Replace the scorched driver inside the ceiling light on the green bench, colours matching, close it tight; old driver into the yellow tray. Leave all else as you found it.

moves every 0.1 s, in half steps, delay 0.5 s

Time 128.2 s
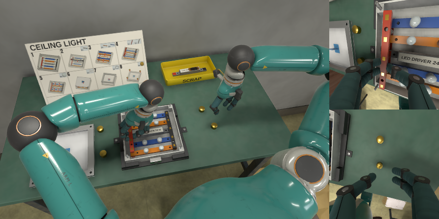C554 R554655369500600500586500551035t500473646i512525647m488525647e628602364 L472668346466594493592535518008t500512644i512487646m488487646e429601311

L500516500
L500516500
L500514500
L500510500
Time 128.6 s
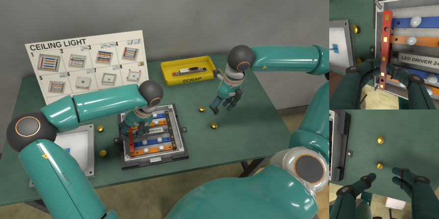C554 R554655369500600500586500551035t500473646i512525647m488525647e628602364 L472669346466594492592535518008t500512644i512487646m488487646e429601311

hold
hold
Lt500479489i500519492m500518492
L502500501t500492497i500507498m500507498
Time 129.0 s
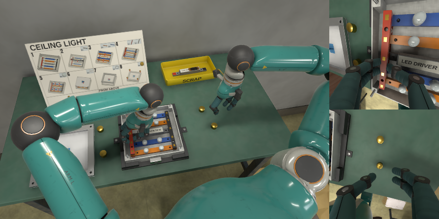C554 R554655369500600500586500551035t500473646i512525647m488525647e628602364 L472673346465593491592536519008t500512644i512487646m488487646e430602313

Lt500501500i500499500m500499500
Lt500502500i500498500m500498500
Lt500503500i500497500m500497500
Lt500503500i500497500m500496500
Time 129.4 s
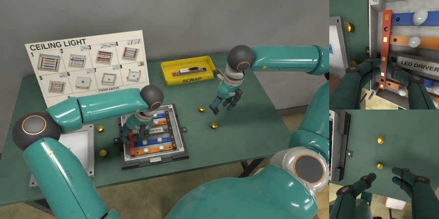C554 R554655369500600500586500551035t500473646i512525647m488525647e628602364 L472674346465593491592536519008t500512644i512487646m488486646e430603313

Lt500506500i500495500m500496500
Lt500507501i500494500m500496500
Lt500507501m500496500
Lt500506501i500494500m500496500
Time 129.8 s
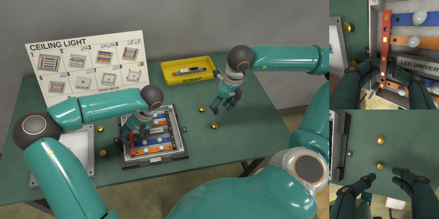C554 R554655369500600500586500551035t500473646i512525647m488525647e628602364 L472674346466593491592536519014t500515645i512485647m488484647e430603313

Lm500496500
Lt500505501
L500502500t500504501
L500494500t500498500i500500501m500502500
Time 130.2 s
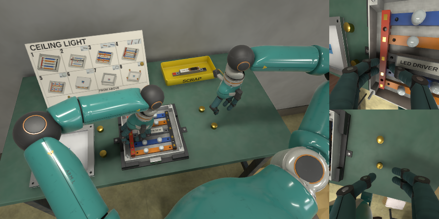C554 R554655369500600500586500551035t500473646i512525647m488525647e628602364 L473674346466593491592536519020t500519645i512482646m488482646e430603313

L500484500t500492498i500505499m500506499
L496474505505492493500t500486495i500510497m500510497
L495472509510482485500t500484494i500512496m500512496
L492482514513472477500t500502502i500499502m500500502
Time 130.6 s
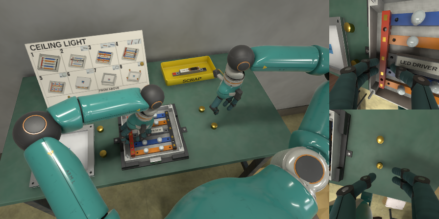C554 R554655369500600500586500551035t500473646i512525647m488525647e628602364 L473674346465593491592536519025t500522645i512480645m488480646e430603313

L491494518514466473500t500504504i500498503m500499503
L491498518513464471500t500504504i500498503m500499503
L492498516511466472500t500499502i500503501m500503501
L495500509506480483500t500497501i500504500m500505500
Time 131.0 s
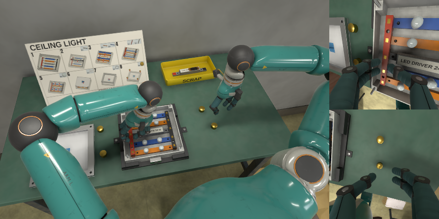C554 R554655369500600500586500551035t500473646i512525647m488525647e628602364 L472669347471595492592530526005t500510641i512488643m488488644e428601310

L499500504502494494500t500496500i500505500m500505500
Lt500495500i500505500m500505500
Lt500495500i500505500m500505500
Lt500495500i500505500m500504500
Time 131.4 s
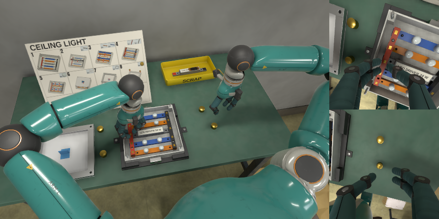C554 R554655369500600500586500551035t500473646i512525647m488525647e628602364 L471668351493600497586507551009t500513645i512487646m488488647e419604303

Lt500494497i500505498m500505498
Lt500485492i500512494m500512494
Lt500476485i500519490m500520489
Lt500482490i500514493m500515492
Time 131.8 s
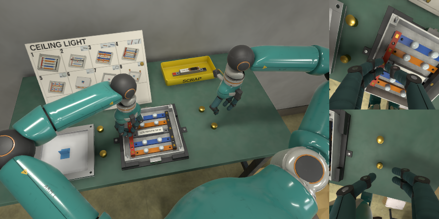C554 R554655369500600500586500551035t500473646i512525647m488525647e628602364 L471668351496600498584505554000t500509645i512491647m488493647e419604302

Lt500490495i500508497m500509496
L500502500t500498499i500502500m500503499
L501510498t500502501i500498501m500499501
L501518498t500502500
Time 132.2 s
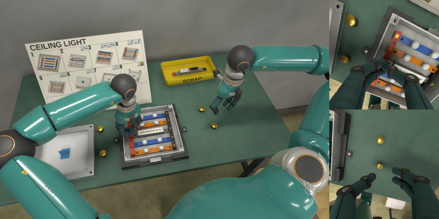C554 R554655369500600500586500551035t500473646i512525647m488525647e628602364 L471668351496600498584505554000t500503644i512497645m488497645e419604302

L501518498
L500514500
L500516500
L500520500t500495498i500503499m500504499e503500503
L500522500t500484491i500512494m500513494e501502503
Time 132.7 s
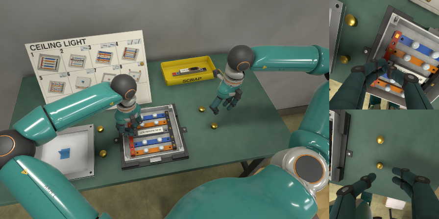C554 R554655369500600500586500551035t500473646i512525647m488525647e628602364 L471670351496600498584505554000t500504644i512496646m488497646e418605302

L500528500t500475483i500520489m500521488
L502532501t500475483i500520489
L504534501498500499500t500477485m500520490
hold
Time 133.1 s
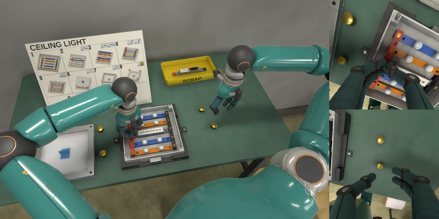C554 R554655369500600500586500551035t500473646i512525647m488525647e628602364 L471671351496600498584505554000t500505644i512496645m488497645e418605302

hold
L506510502t500483489i500515493m500516493
L504482501t500496497i500503498m500504498
L496442500498496499500t500513503i500490502m500489502
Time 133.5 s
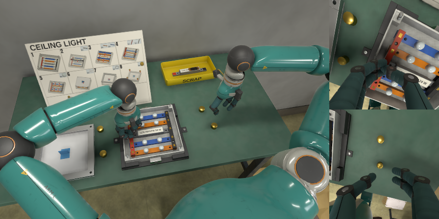C554 R554655369500600500586500551035t500473646i512525647m488525647e628602364 L471672351495600498584505554000t500500641i512498643m488499643e418605302

L481412495500486500500t500512504i500492503m500491503
L446436484501468498500t500514504i500489503m500488503
L411476475499450497500t500509502m500492501e461490434
L395498473496442499500m500495500e457498426
L395500473497440501500e462504430
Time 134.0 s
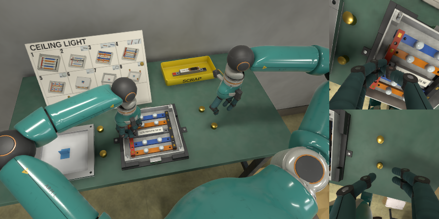C554 R554655370500600500586500551035t500473646i512525647m488525647e628602364 L471669351496600497584505554000t500501642i512497644m488498644e419603301

L395502471497440501500e467508434
L394504470496438500500e473508436
L395504471496440500500
L397504472497442503500
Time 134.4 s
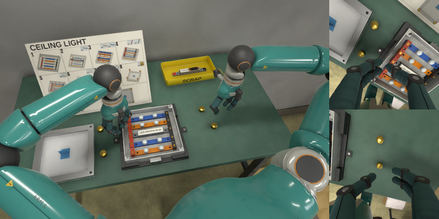C554 R554655369500600500586500551035t500473646i512525647m488525647e628602364 L460658348497600496570505571009t500514646i512488647m488487647e414600292

L401518473496444505500
L410534477495448502500
L444546485497466501500
L472548494499484502500
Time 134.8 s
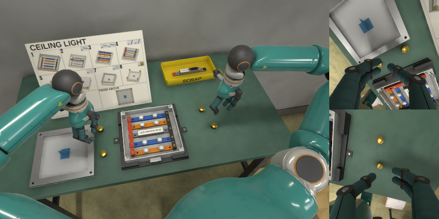C554 R554655369500600500586500551035t500473646i512525647m488525647e628602364 L437659342500600493531507595013t500516645i512486647m488485647e406601277

L492532499
hold
hold
hold
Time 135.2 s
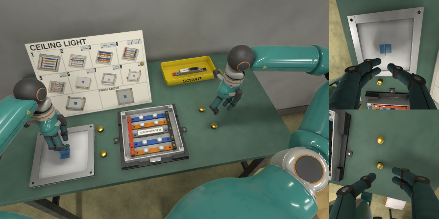C554 R554655369500600500586500551035t500473646i512525647m488525647e628602364 L414664336503599490485510598013t500516645i512485647m488485647e402606267

L500510500
L500522500
L500528500
L500524500
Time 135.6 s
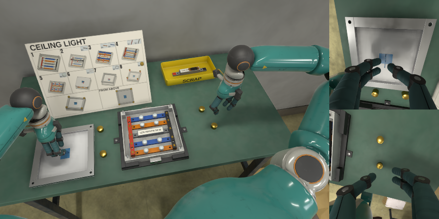C554 R554655369500600500586500551035t500473646i512525647m488525647e628602364 L412669335502599490481510598013t500516645i512485647m488485647e402607267

L500522500e500500504
L500520500
L500512500500500500500
hold
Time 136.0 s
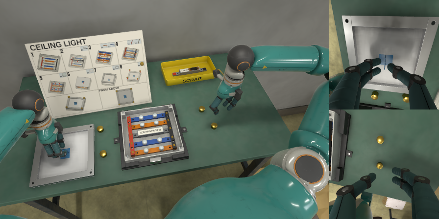C554 R554655369500600500586500551035t500473646i512525647m488525647e628602364 L412673335502599490482510598013t500516645i512485647m488485647e401608267

hold
Lt500495500i500506500m500505500
hold
Li500506500m500505500
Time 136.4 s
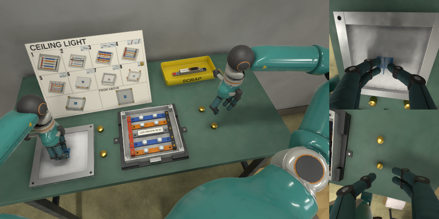C554 R554655369500600500586500551035t500473646i512525647m488525647e628602364 L412677335502599490482510598013t500516645i512485647m488485647e401608267

Lt500495500i500506499m500505500
Lt500495500i500505499m500505500
Li500504500m500505500
Lt500496498i500504498m500503498
Lt500486492i500512494m500510494
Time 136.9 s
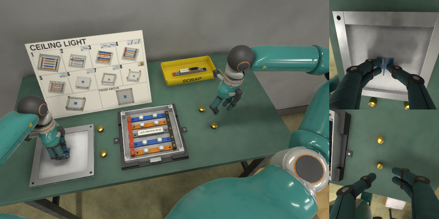C554 R554655369500600500586500551035t500473646i512525647m488525647e628602364 L412677335502599490482510598007t500513645i512489647m488488647e401608267

Lt500478486i500519489m500517490
Lt500476485i500519489m500518490
Li500520490m500518491
hold
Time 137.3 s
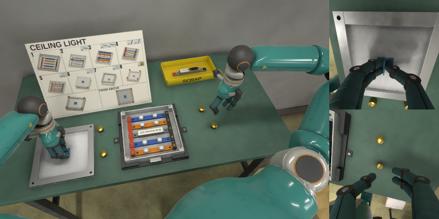C554 R554655369500600500586500551035t500473646i512525647m488525647e628602364 L412677335502599490482510598000t500509646i512493647m488493647e401608267

hold
hold
L501496503
hold
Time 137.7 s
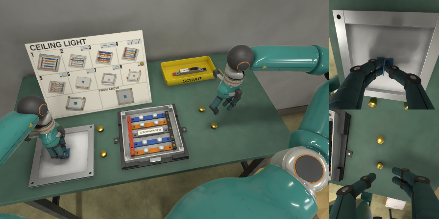C554 R554655369500600500586500551035t500473646i512525647m488525647e628602364 L412677335502599490482510598000t500507644i512494646m488494646e401608267

L500498500
hold
L500496500
L500488500
L500480500
L500472500
L500468500
L500478500
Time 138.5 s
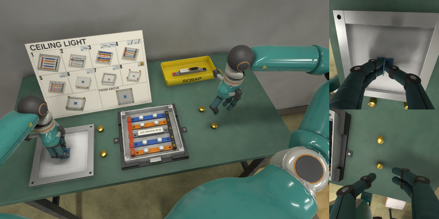C554 R554655369500600500586500551035t500473646i512525647m488525647e628602364 L412677335502599490482510598000t500507644i512494646m488494646e401608268

hold
hold
hold
hold
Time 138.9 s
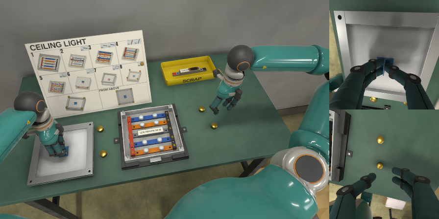C554 R554655369500600500586500551035t500473646i512525647m488525647e628602364 L412673336502599490482510598000t500507644i512494646m488494646e402608267

hold
L501500498
hold
hold
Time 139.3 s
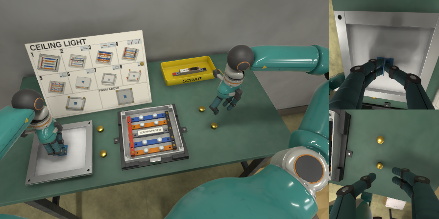C554 R554655369500600500586500551035t500473646i512525647m488525647e628602364 L412671336502599490482510598000t500507644i512494646m488494646e402607267

hold
L500478500
L504456501
L514442503499500502500i500520489
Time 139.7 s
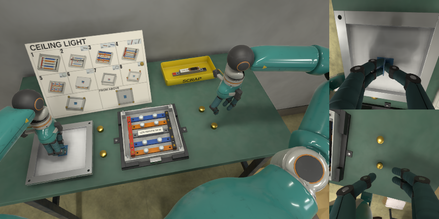C554 R554655369500600500586500551035t500473646i512525647m488525647e628602364 L412671335502599490482510598000t500507644i512494646m488494646e402607267

L528440506497500501500
L551454513
L569470520e514480531
L580486522e516480536
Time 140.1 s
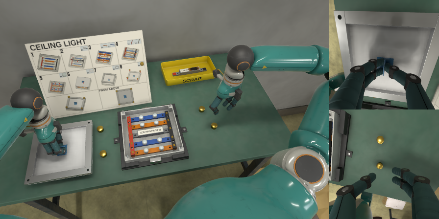C554 R554655369500600500586500551035t500473646i512525647m488525647e628602364 L412668335502599490482510598000t500507644i512494646m488494646e402607267

L582494520
L582498520
L581498522
L583498523
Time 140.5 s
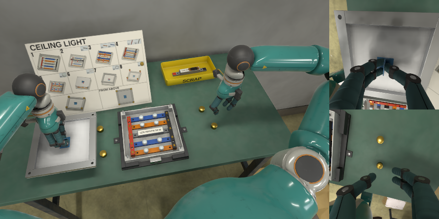C554 R554655369500600500586500551035t500473646i512525647m488525647e628602364 L420658337501599489481511598000t500507644i512494646m488494646e403603270

L584500521
L582498520e530486550
L584498521e535482550
L584498521501498498500
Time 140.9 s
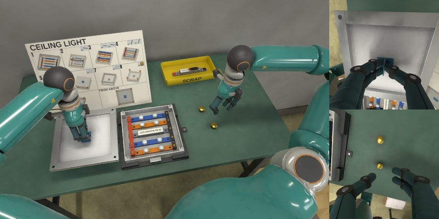C554 R554655369500600500586500551035t500473646i512525647m488525647e628602364 L440657342501599489481511598000t500507644i512495646m488494646e408600281

L582498520
L583498523
L581498522
L580500520
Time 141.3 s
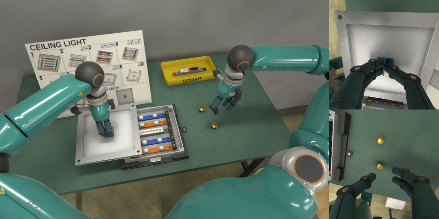C554 R554655369500600500586500551035t500473646i512525647m488525647e628602364 L459657347501599489481511598000t500507644i512495646m488494646e415597292

L572502519e548492542
L554510514500500500500
L533516508
L514514503
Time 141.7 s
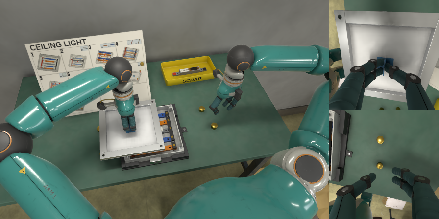C554 R554655369500600500586500551035t500473646i512525647m488525647e628602364 L475657351501599489481511597000t500507644i512495646m488494646e421596301

hold
hold
hold
hold
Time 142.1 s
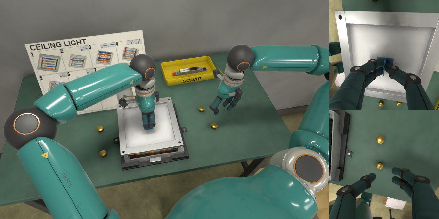C554 R554655369500600500586500551035t500473646i512525647m488525647e628602364 L489659354501599489481511597000t500507644i512495646m488494646e433596311

Lt500478487i500521488m500517492
L500502500
L500508500501500498500
L499510497
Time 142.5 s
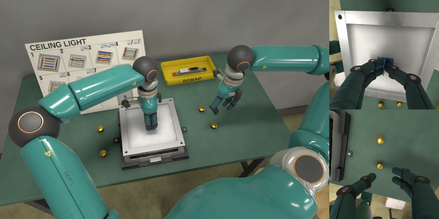C554 R554655369500600500586500551035t500473646i512525647m488525647e628602364 L489660355501599489481511597000t500507644i512495646m488494646e433596312

L499510497
L500510500
L500510500
L500510500500498500500
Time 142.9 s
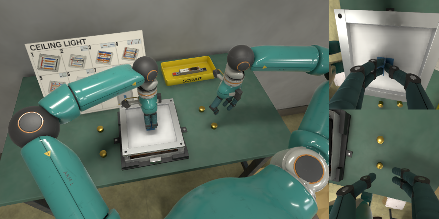C554 R554655369500600500586500551035t500473646i512525647m488525647e628602364 L489661355502599489481511597000t500507644i512495646m488494646e432597312

L500508500
L500508500
L500510500
L500510500
